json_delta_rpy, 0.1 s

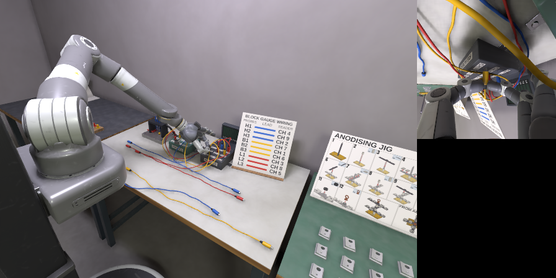R 673 17 84, 51 -52 -69, 78 62 11, 5, tips 0 -17 158, 30 94 176, 0 11 161, -30 94 177. Camera -100 -551 667, 70 52 -49, 61 -79 4

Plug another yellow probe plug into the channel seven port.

{"arm": {"position": {"x": -0.6, "y": 0.2, "z": -0.5}, "grip": 0.00, "thumb": {"thumb_x": 0.0, "thumb_y": 1.0, "thumb_z": -1.0}, "middle": {"middle_x": 0.0, "middle_y": -0.9, "middle_z": -1.0}}}
